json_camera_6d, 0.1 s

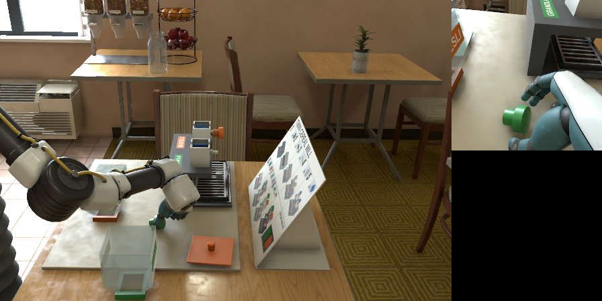R -185 195 1273, -50 72 49, 29 -39 87, 56, tips 15 11 124, 24 82 125, 6 83 125, -10 41 65, -22 40 59. Base. Camera 1516, 2 -91 -42
{"arm": {"position": [-0.185, 0.195, 1.273], "rotation": [-0.818, -0.574, 0.016, 0.292, -0.392, 0.873], "gripper": 0.056, "thumb": [0.015, 0.011, 0.124], "index": [0.024, 0.082, 0.125], "middle": [0.006, 0.083, 0.125], "ring": [-0.010, 0.041, 0.065], "little": [-0.022, 0.040, 0.059]}, "base": [0.000, 0.000, 0.000]}

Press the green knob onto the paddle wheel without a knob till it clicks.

{"arm": {"position": [-0.185, 0.192, 1.271], "rotation": [-0.889, -0.447, 0.094, 0.292, -0.398, 0.870], "gripper": 0.057, "thumb": [0.015, 0.011, 0.124], "index": [0.024, 0.083, 0.125], "middle": [0.006, 0.083, 0.125], "ring": [-0.010, 0.040, 0.066], "little": [-0.022, 0.040, 0.059]}, "base": [0.000, 0.000, 0.000]}
